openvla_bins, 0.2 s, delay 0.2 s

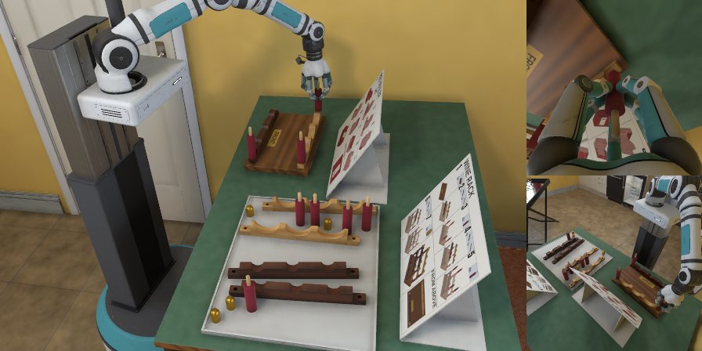R 210 -306 1920, 14 83 54, 94 6 -35, 21, tips 0 -18 145, 17 -6 145, 11 15 145, -11 15 145, -17 -6 146. Base. Camera 1043, -7 -80 -60

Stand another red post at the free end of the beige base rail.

128 132 131 128 128 128 36 128 128 128 128 128 128 128 128 128 128 128 128 128 128 128 128 128 128
